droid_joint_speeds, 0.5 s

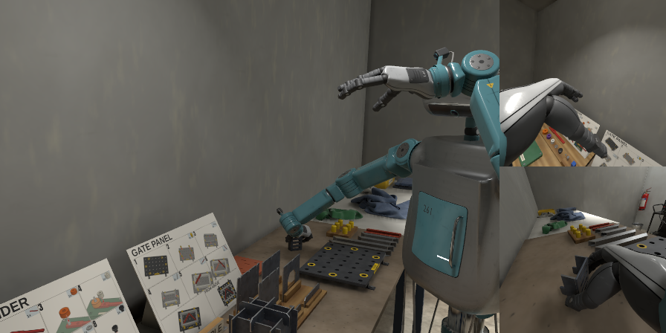R joints 31 62 -57 57 35 -90 -166, 264 -723 49, 9 -70 -71, -99 -12 0, 60, tips 15 10 125, 21 84 126, 4 85 125. L joints 93 42 -28 121 60 -91 96, 459 149 671, 47 -73 -49, -88 -36 -30, 96, tips 15 12 123, 21 -106 124, 4 -106 125. Torso joints 380. Camera 915 992 686, -25 -95 -17, -97 25 1

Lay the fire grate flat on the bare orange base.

[0.00, 0.00, 0.00, 0.00, 0.00, 0.00, 0.00, 0.62, 0.001, 0.034, -0.005, 0.000, -0.026, -0.004, 0.000, -0.015, -0.003, 0.00, 0.00, 0.00, 0.00, 0.00, 0.00, 0.00, 0.00, 0.000, 0.000, 0.000, 0.000, 0.000, 0.000, 0.000, 0.000, 0.000, 0.000]
